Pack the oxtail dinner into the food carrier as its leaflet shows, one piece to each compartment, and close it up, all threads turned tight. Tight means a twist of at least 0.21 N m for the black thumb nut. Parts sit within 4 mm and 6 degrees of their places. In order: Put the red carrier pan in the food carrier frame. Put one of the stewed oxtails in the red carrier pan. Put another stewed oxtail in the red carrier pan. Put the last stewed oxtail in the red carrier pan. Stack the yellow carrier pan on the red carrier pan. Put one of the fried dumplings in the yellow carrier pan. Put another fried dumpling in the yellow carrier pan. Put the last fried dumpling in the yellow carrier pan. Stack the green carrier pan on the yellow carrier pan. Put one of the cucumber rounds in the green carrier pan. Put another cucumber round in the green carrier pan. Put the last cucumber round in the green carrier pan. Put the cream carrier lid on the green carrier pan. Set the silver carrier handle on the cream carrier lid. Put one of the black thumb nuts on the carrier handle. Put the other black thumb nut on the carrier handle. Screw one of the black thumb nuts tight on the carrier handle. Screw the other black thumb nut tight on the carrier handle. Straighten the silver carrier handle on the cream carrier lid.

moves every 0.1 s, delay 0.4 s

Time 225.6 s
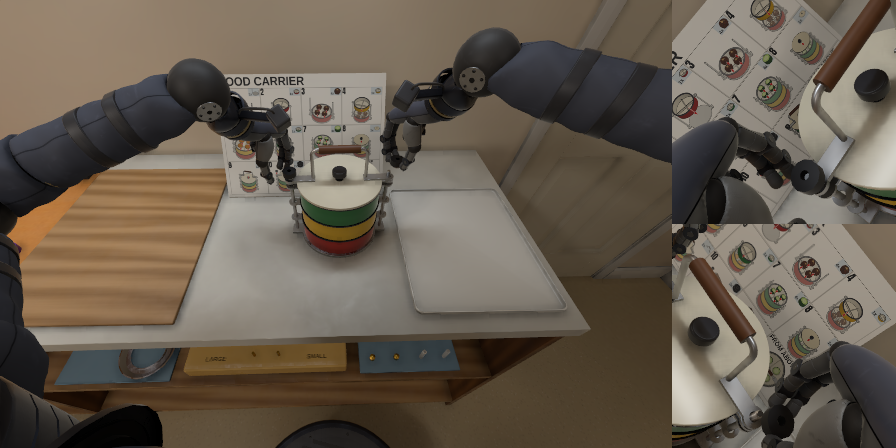C547 R532582365500600499455501589020t514529624i524564625m506565625r490542556l478541551e605538290 L475589364500600500461500408032t513476624i524429626m506429625r490460567l478461560e394560308 E512548

L496499519m500501500
L480501510
L475500510
L477499514t494498500
L478500501
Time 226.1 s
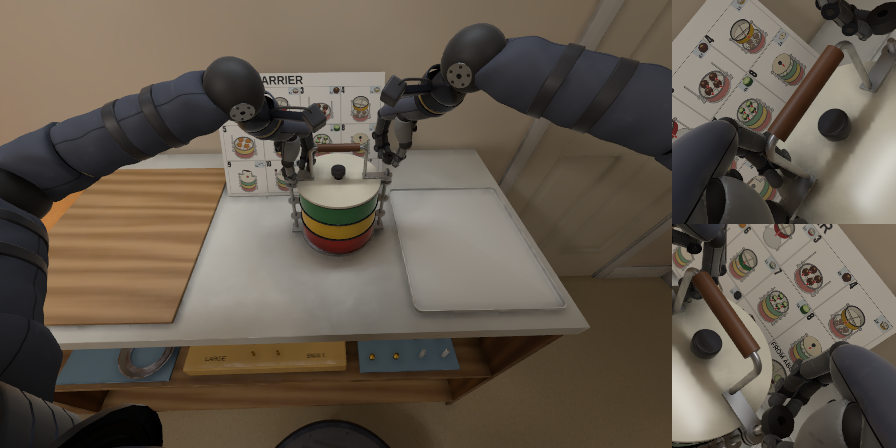C547 R530581366500600499455500589020t514529624i524564625m506565625r490542556l478541551e602538292 L486588365500600500461500408033t515477624i524430625m506429625r490460567l478461560e401559316 E512548

L483501483t495492499
L501501479t499497499e492496493
L519499485t501500500
L527499486
L527501487
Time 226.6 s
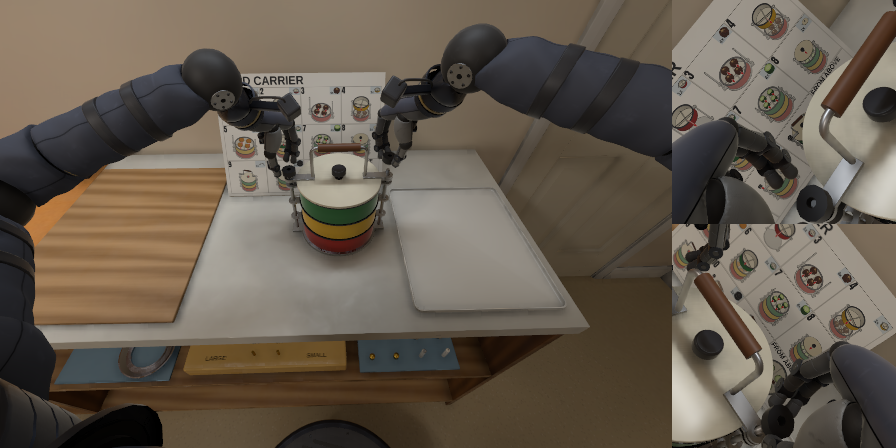C547 R530581366500600499455500589020t514529624i524564625m506565625r490542556l478541551e602538292 L476588369500600500461500408034t515479625i524430625m506429625r490460567l478461560e396559311 E512548

L522501503
L514499521m501505499
L496499519m500501500
L481500509
L476500510
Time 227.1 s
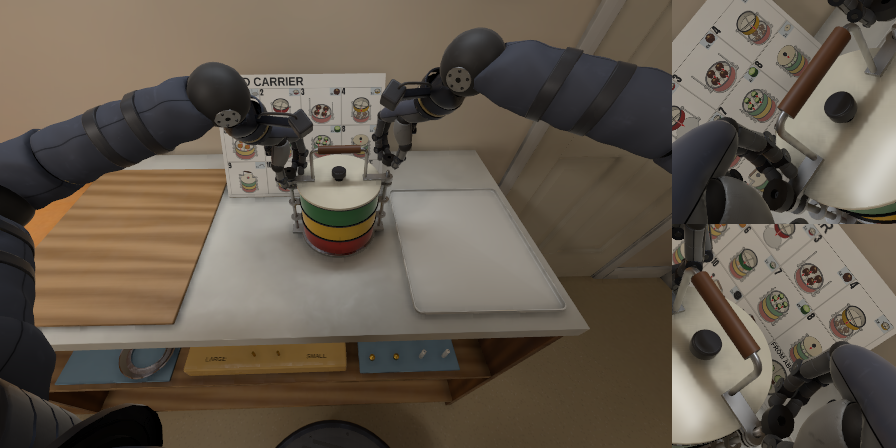C547 R530582366500600499455501589020t514529624i524564625m506565625r490542556l478541551e602538291 L482589360500600500461500408035t515477625i524429625m506425626r490460567l478461560e397559312 E512548

L476500514t495498499
L477500501
L483501483t495491499
L501500479t499498500
L519499485e509497508
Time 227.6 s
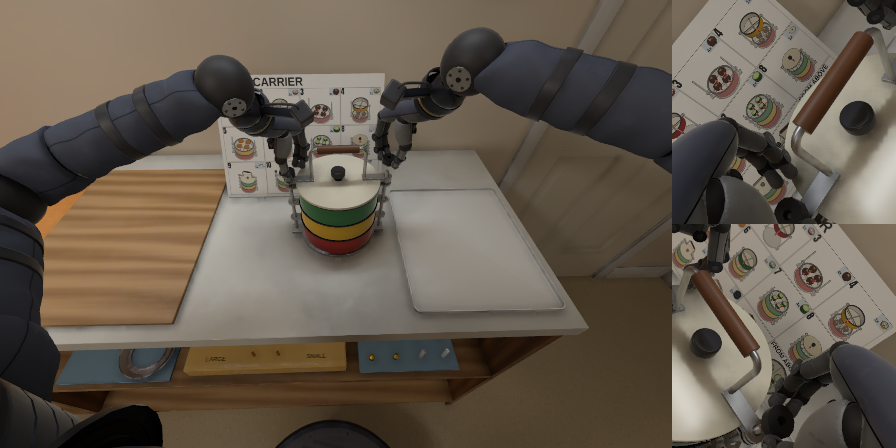C547 R530582366500600499455500589020t514529624i524564625m506565625r490542556l478541551e602538292 L480589368500600500461500408039t521483625i524430625m506429626r490460567l478461560e398560314 E512548

Rt500512497m500493497r500501500 L527499487t501501500i500501500e515496513
L526500486t501501500
L518500494i500503499
L506501506i500501500m501505499
L492500512m500502499
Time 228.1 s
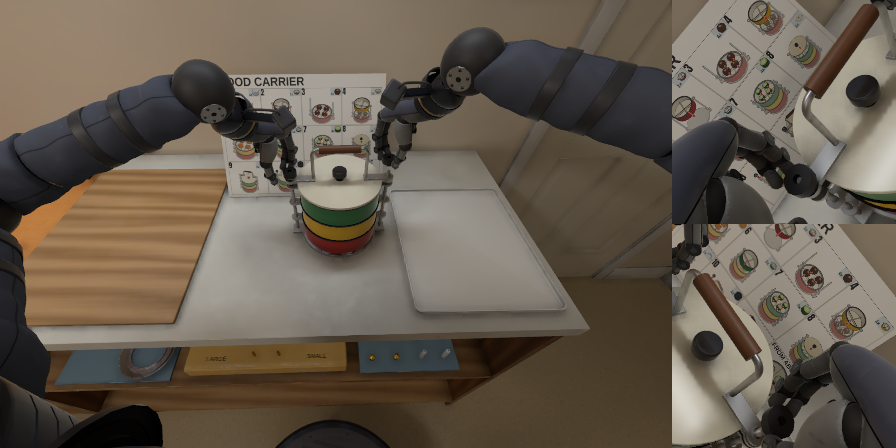C547 R530582366500600499455501589020t514529624i524564625m506565625r490542556l478541551e603538292 L477589363500600500461501408034t514476624i524425626m506429626r490460567l478461560e395560310 E512548

L484500511i500499500m500500499
L488500506m500499500
L496500501
hold
hold
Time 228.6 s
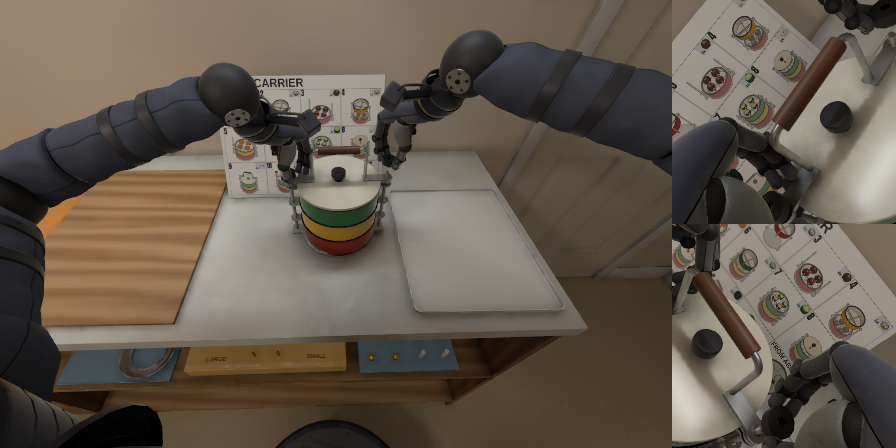C547 R530583366500600499455500589020t514529624i524564625m506564625r490543556l478541551e602539292 L483590363500600500461500408032t515477624i524430626m506430625r490460567l478461560e398560314 E512548

L491500504
L482500506
L482500500
L489499493
L506499491
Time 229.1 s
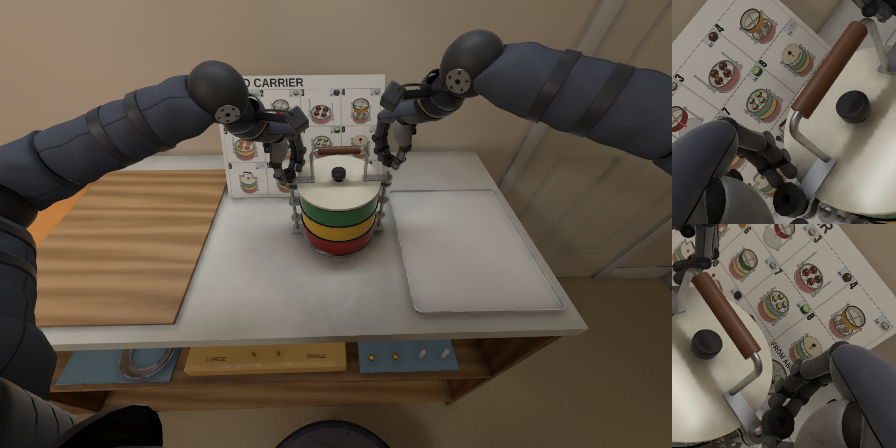C547 R530583366500600499455500589020t514529624i524564625m506564625r490543556l478541551e602538292 L480590364500600500461500408033t515477624i524429625m506429625r490460567l478461560e396560312 E512548

L522500491
L528500487
L527500486i500505500
L522499502i500503500m500503499e518497514
L514499520i500501500m500505499
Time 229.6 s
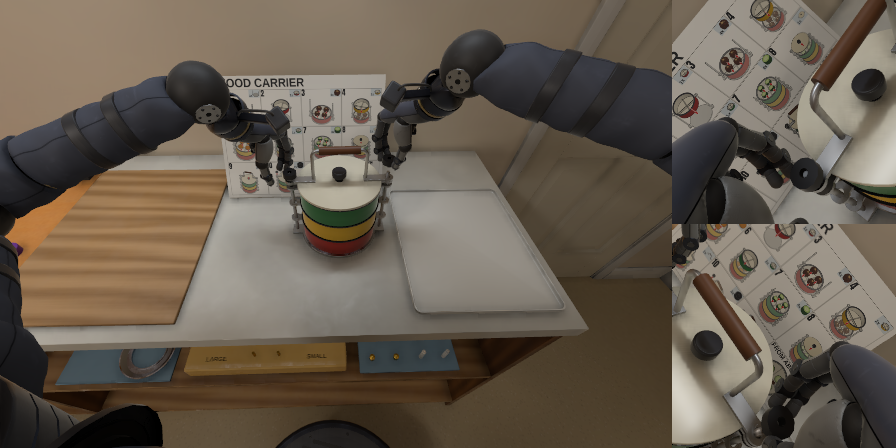C547 R530583366500600499455500589020t514529624i524564625m506564625r490543556l478541551e602538292 L474589364500600500461500408034t515477624i523428625m506429625r490460567l478461560e393560309 E512548

L496500520
L481501510m500501500
L476500510m500499500
Rt501513497i499495499 L477500514t495498500m500499500
L477500501
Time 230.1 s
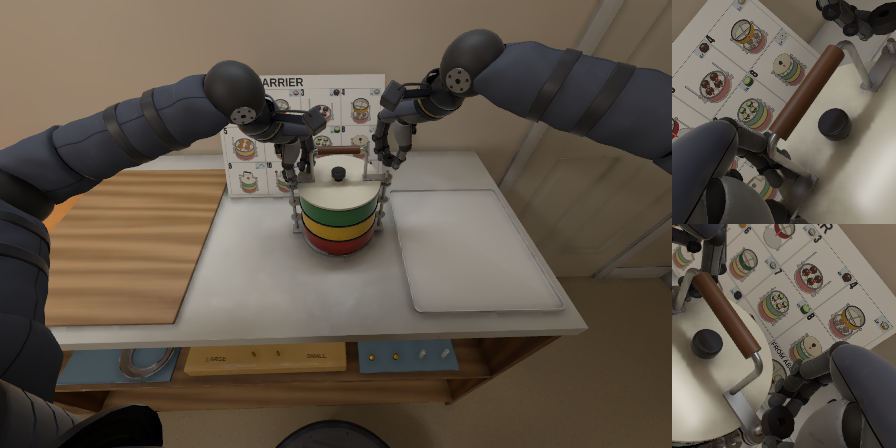C547 R530582366500600500455500589020t514529624i524564625m506564625r490543556l478541551e602538292 L486589365500600500461500408033t515477624i524430625m506429625r490460567l478461560e401560316 E512548

L482501483t495491499
L501500479t499497499
L520499484t501500500
L528499486i500501500
L527500487e516497513
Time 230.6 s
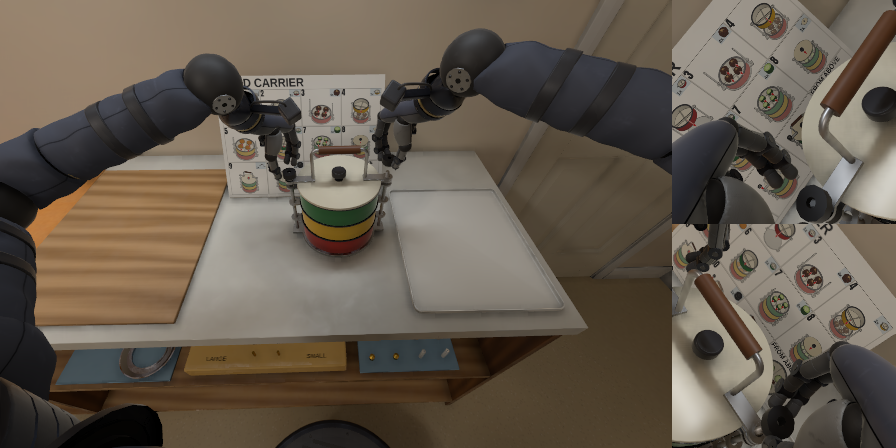C547 R530582366500600500455500589020t514529624i524564625m506564625r490543556l478541551e602538292 L476589369500600500461500408035t515479625i524430625m506429625r490460567l478461560e395560311 E512548

L522500503i500503499e518497514
L514500520i500501500m501505499e517499513
L496500519
L480500510i500499500
L476500510m499500500
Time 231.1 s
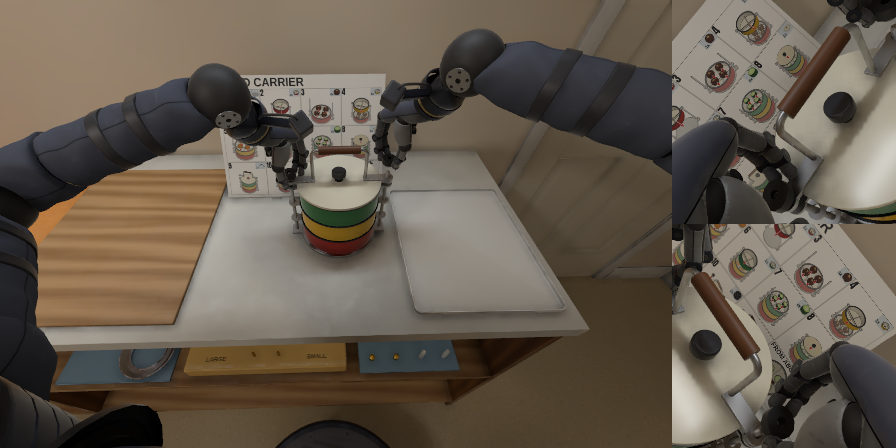C548 R530583366500600499455501589020t514529624i524564625m506564625r490543556l478541551e602538291 L482590360500600500461500408035t515477625i524429626m506425626r490460567l478461560e397560312 E512548

L477499514t495498499
Rt502513496 L478500501t493494499m500499500
L483501483t495492498
L501501479t499498500
L519499484
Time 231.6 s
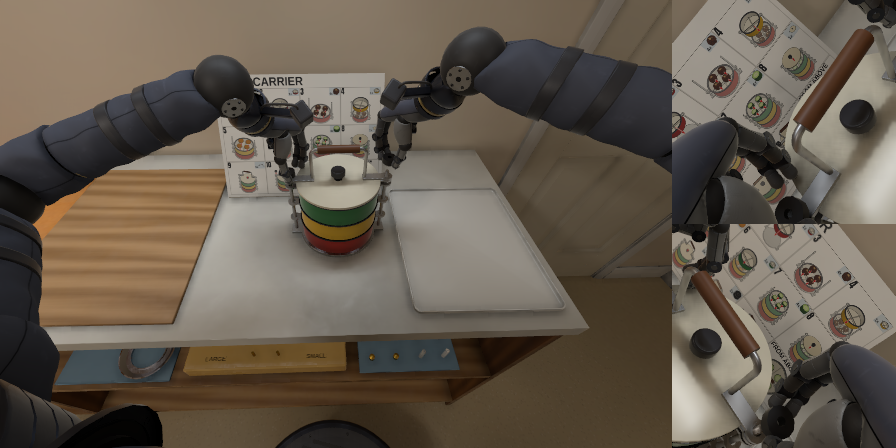C547 R530582366500600499455500589020t514529624i524564625m506564625r490543556l478541551e602538292 L480589368500600500461500408038t521483625i524429625m507430625r490460567l478461560e398560314 E512548

L528499486
L527500487t501501500i500506499
L523500503m500504500e518497514
L514499521i500501500m500506499
L496500519m500502500
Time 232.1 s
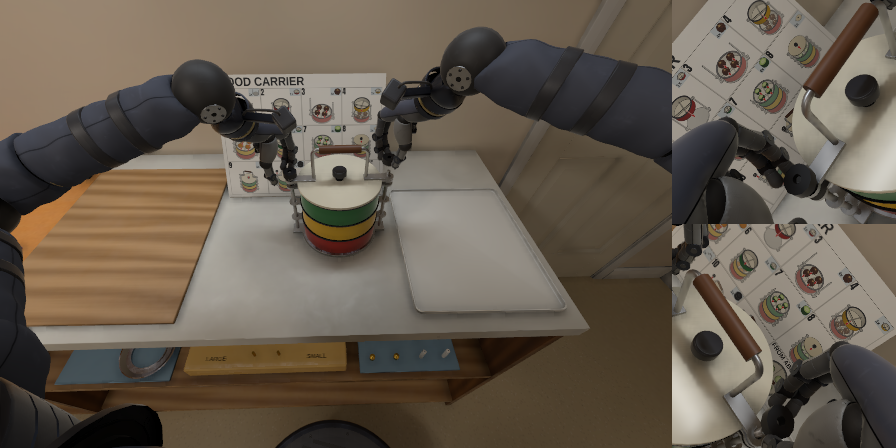C547 R530582366500600499455501589020t515529624i524564625m506564625r490543556l478541551e603538292 L477589363501600500461501408035t514477624i523424626m507429625r490460567l478461560e395560310 E512548

L480501510
L476500511m500499500
L477499514t495498500
L478500500t493493499
L483501482t496491499
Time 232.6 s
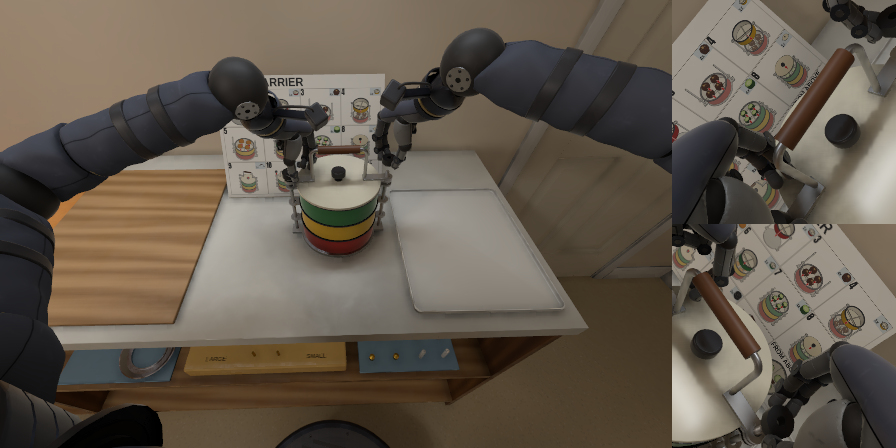C547 R530582366500600499455500589020t515529624i524564625m506564625r490543556l478541551e602538292 L485589366500600500461500408033t515478624i523430625m506430625r490460567l478461560e401560316 E512548

L501500479t500497500
L519498485t501500500
L528499486
L527500487e516497513
L522500503i500503500e516497513
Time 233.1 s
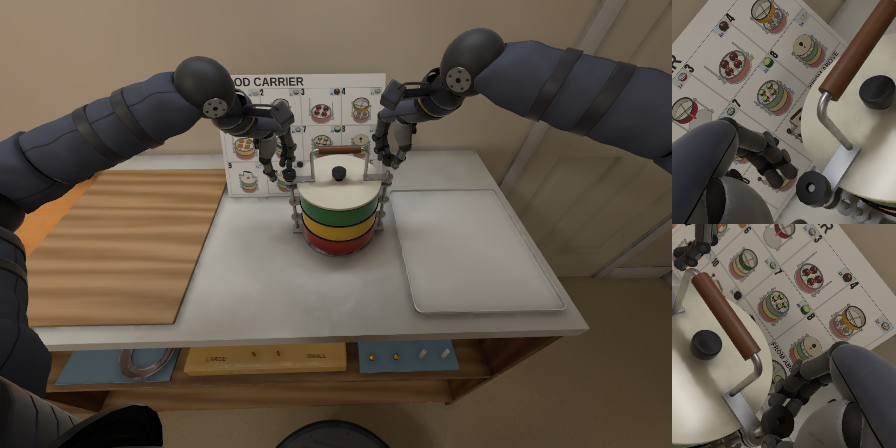C548 R530582366500600499455501589020t515529624i524564625m506564625r490543556l478541551e602538291 L474589365500600500461500408033t514477624i524430625m506429625r490460567l478461560e393560308 E512548

L514499520m500505499
L496500519i500499500m500501500
L481501510i500499500
L476500511
L477499514
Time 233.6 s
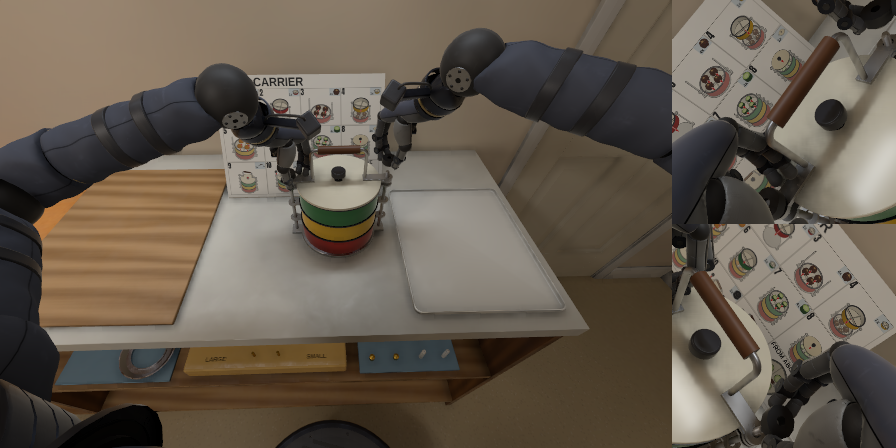C547 R530582366500600499455500589020t515529624i524564625m506564625r490543556l478541551e602538292 L484589361500600500461500408033t515477624i524430625m506428625r490460567l478461560e399560314 E512548

L477500501t493494499
L483501483t495491499
L501501479t499497500
L519499484t501500500
L527499486i500501500
